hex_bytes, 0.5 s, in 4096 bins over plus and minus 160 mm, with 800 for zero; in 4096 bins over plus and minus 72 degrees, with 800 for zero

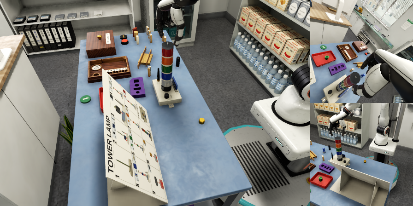R 50 404 773, -2 100 3, -64 -3 77, 45, tips 24 21 177, 21 113 179, 9 62 104, -14 55 91, -30 54 82. Base. Camera 710, -1 71 70, 100 2 0

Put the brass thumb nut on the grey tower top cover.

6578776AC8287FB6A1A8D7DB80280180080080080080080080180F8207FA80E80E800800800
